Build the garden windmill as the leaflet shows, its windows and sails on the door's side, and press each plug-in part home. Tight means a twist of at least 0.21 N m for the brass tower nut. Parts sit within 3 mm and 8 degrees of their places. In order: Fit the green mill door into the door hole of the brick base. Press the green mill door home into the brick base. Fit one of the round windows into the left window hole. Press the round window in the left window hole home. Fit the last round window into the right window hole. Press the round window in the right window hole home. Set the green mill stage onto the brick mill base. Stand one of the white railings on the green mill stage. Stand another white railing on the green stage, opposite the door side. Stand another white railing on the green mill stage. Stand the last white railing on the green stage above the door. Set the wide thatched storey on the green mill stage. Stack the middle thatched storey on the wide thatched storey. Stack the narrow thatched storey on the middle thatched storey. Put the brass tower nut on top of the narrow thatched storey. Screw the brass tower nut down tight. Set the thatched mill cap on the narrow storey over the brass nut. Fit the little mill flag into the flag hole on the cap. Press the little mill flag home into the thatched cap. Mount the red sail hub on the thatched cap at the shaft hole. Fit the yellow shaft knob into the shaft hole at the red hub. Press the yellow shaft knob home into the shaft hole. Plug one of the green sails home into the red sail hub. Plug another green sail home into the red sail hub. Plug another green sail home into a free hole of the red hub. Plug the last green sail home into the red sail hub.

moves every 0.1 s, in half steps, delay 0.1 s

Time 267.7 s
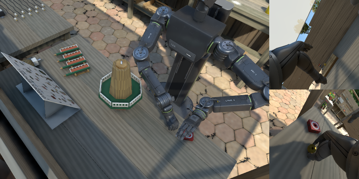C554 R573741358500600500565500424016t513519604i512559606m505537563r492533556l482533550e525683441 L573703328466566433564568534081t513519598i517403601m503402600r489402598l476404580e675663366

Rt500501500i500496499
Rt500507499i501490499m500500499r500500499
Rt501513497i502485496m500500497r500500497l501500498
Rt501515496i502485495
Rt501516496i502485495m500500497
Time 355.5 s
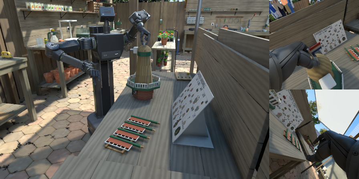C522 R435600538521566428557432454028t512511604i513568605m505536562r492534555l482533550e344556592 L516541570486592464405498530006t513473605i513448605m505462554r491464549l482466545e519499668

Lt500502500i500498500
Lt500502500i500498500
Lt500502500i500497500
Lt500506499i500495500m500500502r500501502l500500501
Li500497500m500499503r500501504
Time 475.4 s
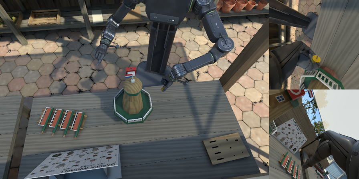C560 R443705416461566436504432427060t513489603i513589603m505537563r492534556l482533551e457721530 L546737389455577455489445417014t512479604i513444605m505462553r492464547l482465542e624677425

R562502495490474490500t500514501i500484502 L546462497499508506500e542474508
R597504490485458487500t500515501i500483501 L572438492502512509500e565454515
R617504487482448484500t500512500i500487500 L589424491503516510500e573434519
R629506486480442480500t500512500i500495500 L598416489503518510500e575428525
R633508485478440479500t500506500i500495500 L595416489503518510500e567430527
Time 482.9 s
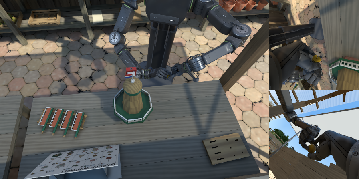C560 R550711396588515454517402502017t512519604i513560605m505537558r492533551l482533546e468709474 L552711397424563484470444423014t512480604i513444605m505462553r492464547l482465542e637657428

R498498504i500501500m500500503r500500503
Rt500499500m500500503l500500503
R499498506m500500503r500500503l501499502
Ri499501500l500500501
Rt500505500i499495500l500500501
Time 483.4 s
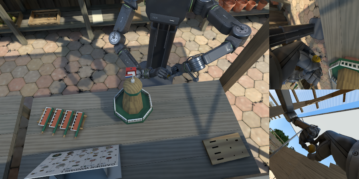C560 R550711397588515454517402502019t512517604i513561605m505536561r492533554l482533549e468709474 L552711397424563484470444423014t512480604i513444605m505462553r492464547l482465542e637657428

hold
Ri500495500
Rt501500500i500498500
Rt500505499i501494499m500500499
Rt501510498i502489497m500500497r500500498l500500498
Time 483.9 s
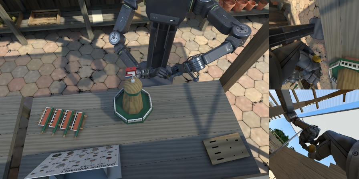C560 R550711397588515454517402502015t512520604i512558606m505536562r492533555l482533550e468709474 L552711397424563484470444423014t512480604i513444605m505462553r492464547l482465542e637657428

Rt501513497i502486496l501500498
R500500503m500500497r500500497
Rt501514496i502487496m500500497l501501498
Rt501513497r500500498
Rm500500497r500500498l500500498
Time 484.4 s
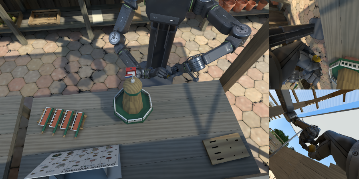C560 R550711397588515454517402502012t513521604i512557605m506536558r492533552l483533547e468709474 L552711397424563484470444423014t512479604i513444605m505462553r492464547l482465542e637657428

Ri502486496r500500498l500500498
hold
Rm500500498r500500498l500500498
hold
hold
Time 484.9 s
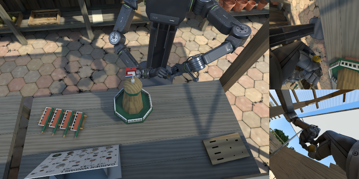C560 R550711397588515454517402502012t513521604i513557605m506536555r492533550l482533544e468709474 L552711397424563484470444423014t512479604i513444605m505462553r492464547l482465542e637657428

Rm500501499r499501499l500501499
hold
hold
hold
Rr500501499l500501500
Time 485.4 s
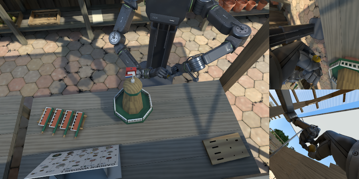C560 R550711397588515454517402502013t513522604i512557605m506537553r491534548l482534543e468709474 L552711397424563484470444423014t512479604i513444605m505462553r492464547l482465542e637657428

hold
hold
hold
Lt501493499i501507498
Lt500501500i500501500
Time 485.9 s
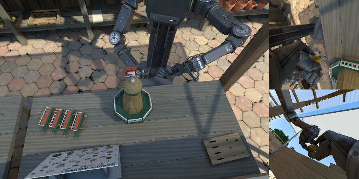C560 R550711397588515454517402502013t513522604i512557605m506537553r492535547l482535543e468709474 L552711397424563484470444423014t512479604i513444605m505462553r492464547l482465542e637657428

Li500499500
Lt500502500i500499500
R500498503 Lt500502500i500498500
Lt500503500i500498500
Lt500505500i500493500m500501503r500501503l500502502
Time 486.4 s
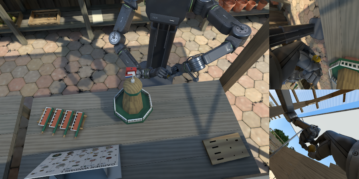C560 R550711397588515454517402502013t513521604i513557605m506537553r492535547l482535543e468709474 L552711397424563484470444423017t512482604i513442605m505462553r492464547l482465542e637657428

Lm500500505l500502504
Lm500500505r500502506l500501503
Lm500500505r500501503l501501505
Lm500500504
Lm500501504r500500502
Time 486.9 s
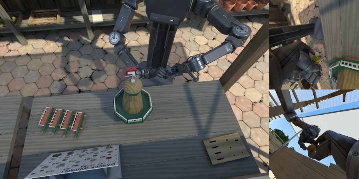C560 R550711397588515454517402502013t513521604i513557605m506537553r492535547l482535543e468709474 L552711397424563484470444423025t512486604i513435605m505463558r492466552l482467546e637657428

Lr500501502
Lr500500502l500500501
Lr500500502
hold
hold
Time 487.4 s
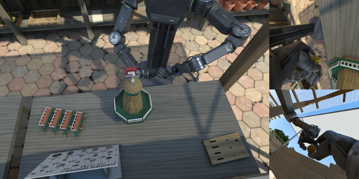C560 R550711397588515454517402502013t513521604i513557605m506537553r492535547l482535543e468709474 L552711397424563484470444423025t512487604i513435605m505464562r492466554l482468549e637657428

hold
hold
hold
L498498504
hold
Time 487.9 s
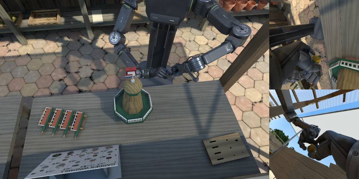C560 R550711397588515454517402502013t513521604i513557605m506537553r492535547l482535543e468709474 L552711397424563484470444423025t512487604i513435605m505464562r492466555l482468550e637657428

hold
hold
hold
hold
L521482507
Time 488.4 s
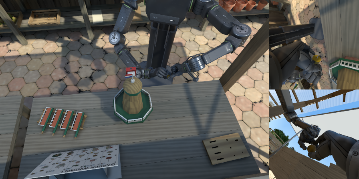C560 R550711397588515454517402502013t513521604i513557605m506537553r492535547l482535543e468709474 L552711397424563484470444423025t512487604i513435605m505464562r492466555l482468550e637657428

L541464511
L557452514e544472527
L558450516e542466528
L540464512e529470521
hold
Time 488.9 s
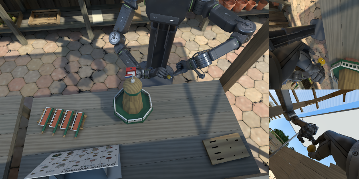C560 R550711397588515454517402502013t513521604i513557605m506537553r492535547l482535543e468709474 L560705398424563484470444423025t512487604i513435605m505464562r492466555l482468550e644653432

hold
hold
hold
hold
hold
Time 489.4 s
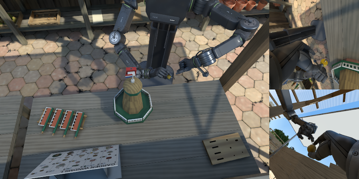C560 R550711397588515454517402502013t513521604i513557605m506537553r492535547l482535543e468708474 L562702399424563484470444423025t512487604i513435605m505464562r492466555l482468550e646651433

L500498503
hold
hold
hold
hold
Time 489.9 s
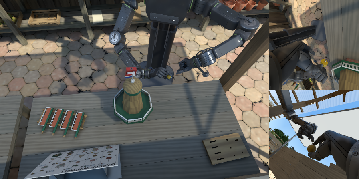C560 R550711397588515454517402502013t513521604i513557605m506537553r492535547l482535543e468708474 L563702399424563484470444423025t512487604i513435605m505464562r492466555l482468550e646651433

hold
hold
L509490505
L519482508
L519482508e509488508
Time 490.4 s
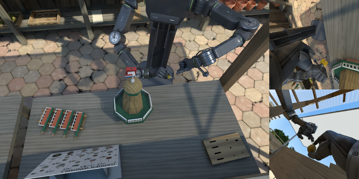C560 R550711397588515454517402502013t513521604i513557605m506537553r492535547l482535543e468708474 L563702399424563484470444423025t512487604i513435605m505464562r492466555l482468550e646651433

hold
hold
hold
L498498501
hold
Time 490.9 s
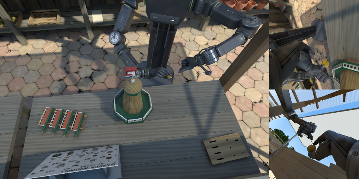C560 R550711397588515454517402502013t513521604i513557605m506537553r492535547l482535543e468709474 L565700399424563484470444423025t512487604i513435605m505464562r492466555l482468550e648649435

Lt500502500i500497500
Lt500512501i500485499m499496511r500500505l500500501
Lt500527497i502471494m498478529r499494523l500500513
Lt500537489i504464487m498445532r497462541l497482534
Lt499532486i503470486m499433517r493432530l493447532
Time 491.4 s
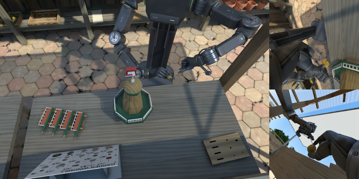C560 R550711397588515454517402502013t513521604i513557605m506537553r492535547l482535543e468709474 L565700399424563484470444423046t512498605i513420604m504460575r493467563l482468553e648649435

Lt499519488i503483490m500450501r498430508l492430507
Lt501508493i502493495r501456491l494447489
Lt501503496m500490495r503482491l498474483
Lt500501498l500492492
Rt502514497i502487497r500501499 Lr502498499l500496496
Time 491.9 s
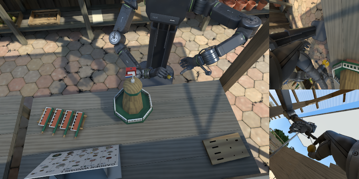C560 R550711397588515454517402502013t513521604i513557605m506537553r492535547l482535543e468709474 L565700399424563484470444423081t513531590i518390590m503393593r488391589l474398574e648649435

Lt500500499
hold
Ll500499499
hold
hold
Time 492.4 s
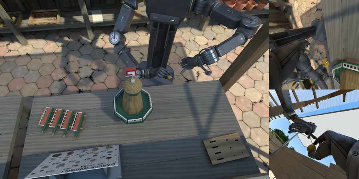C560 R550711397588515454517402502013t513522604i513557606m506537553r492536547l482535543e468709474 L565700399424563484470444423081t512531589i518390590m503389591r490389588l474395570e648649435

hold
hold
hold
hold
L481480508504496512500
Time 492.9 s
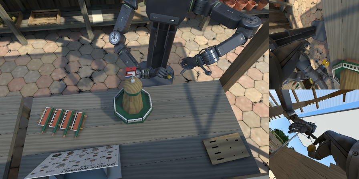C560 R550711397588515454517402502013t513522605i513557606m506537553r492536547l482535543e468709474 L565700399424563484470444423081t512531589i518390590m503389591r490389588l474395569e648649435

L459460512511492527500
L434438516516488543500
L421424519519484554500
L412416521521482560500
L414414519522480561500
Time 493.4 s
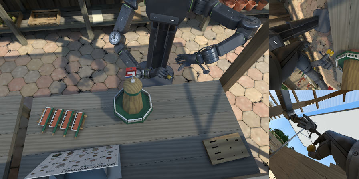C560 R550711397588515454517402502013t513522605i513557606m506537553r492536547l482535543e468709474 L556691401414548484486446417081t512531589i518390590m503389591r490389588l474395569e648651435

L420412514525480561500
L431410509527478560500
L444408503530478561500
R500494503501500502500 L456406496531476559500e499532498
R502468503502500506500 L471406489534474557500
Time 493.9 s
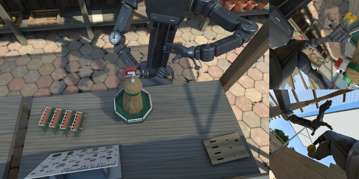C560 R550711397588515454517402502013t513522605i513557606m506537553r492536547l482535543e468709474 L540672403404512475519463409081t512531589i518390590m503389590r490389588l474394569e647657434

R505438503503500510500 L482406484535474554500
R508402507502498516500t500513496i502486496 L494410477538472552500
R511378507505498519500 L505414471539472550500
R512364509504498522500 L516420465543472548500
R515358509506500523500 L528428461544474547500
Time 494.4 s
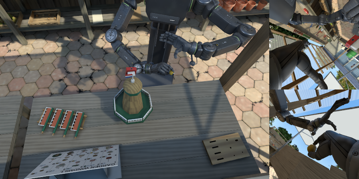C560 R552698397586523455525403500013t513522604i513557606m506537553r492536547l482535543e462702472 L536652398411485457544499410081t512531589i518390590m503389590r490389588l474394569e648663435

R516358510504502525500 L540436456546474545500
R516358510503504526500 L547444453548472541500
R519360511501510527500 L556452448549472540500
R521362514499516528500 L563460448551474539500
R525368516497522525500 L569470449552476538500
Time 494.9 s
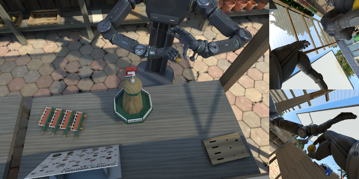C560 R555669398580540454543410496013t512522604i513557605m506537553r492536547l482535543e453679465 L545639388427479435554542427081t512531589i518390590m503389590r490389588l474394569e650673438

R526378517493526523500 L573482450554476537500
R526402517491532517500 L579494451556478535500
R526424517489536511500 L585504453556478532500
R525448516485538504500 L591514454559480530500
R524466514484538500500 L594524457561480529500
